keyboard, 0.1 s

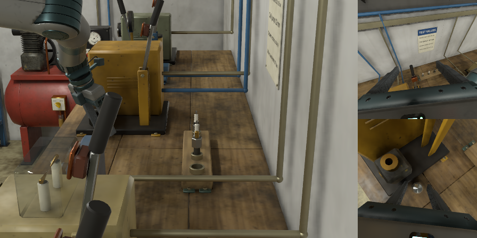R -241 575 1483, 26 93 26, 69 1 -72, 66. L -199 44 1569, 82 50 -27, -27 -8 -96, 128. Camera 612, 0 35 94, 100 1 0

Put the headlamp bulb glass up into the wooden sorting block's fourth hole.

R> x38
